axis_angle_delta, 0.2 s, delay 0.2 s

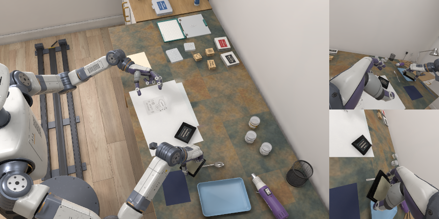R 696 -179 106, 21 -26 -94, 78 62 0, 61, tips 15 -3 124, 16 100 125, 6 45 62, -11 42 56, -22 42 51. L 599 170 210, 6 -89 -44, -98 4 -21, 79, tips 15 0 124, 24 -94 125, 6 -94 125, -10 -40 66, -21 -39 60. Base. Camera 433 -726 1321, 15 57 -81, 97 -26 -1

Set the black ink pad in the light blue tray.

right position: 2.9 -3.8 -0.1; rotation: -0.05 -0.03 -1.00 12.8; gripper: 4.6; thumb: 0.0 2.1 0.1; index: 0.0 -2.0 0.3; middle: 0.0 -0.1 0.1; ring: 0.0 0.0 0.0; little: 0.0 0.0 0.0
left position: 0.9 0.2 -5.3; rotation: 0.78 -0.54 -0.32 27.0; gripper: 7.9; index: 0.0 0.0 0.0; middle: 0.0 0.0 0.0; ring: 0.0 0.0 0.0; little: 0.0 0.0 0.0
base: 0.0 0.0 0.0
